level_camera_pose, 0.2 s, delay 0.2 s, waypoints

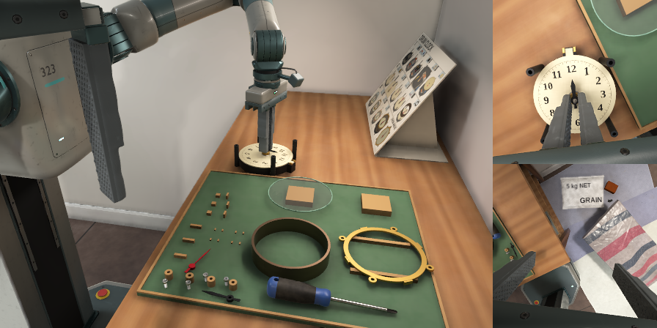R -157 159 215, 0 100 0, -74 0 -68, 128. L 49 455 931, 0 100 0, -54 0 -84, 12. Base. Camera 508, 0 48 88, 100 0 0
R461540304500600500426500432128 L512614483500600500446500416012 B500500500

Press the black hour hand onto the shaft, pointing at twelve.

L512614483500600500446500416022
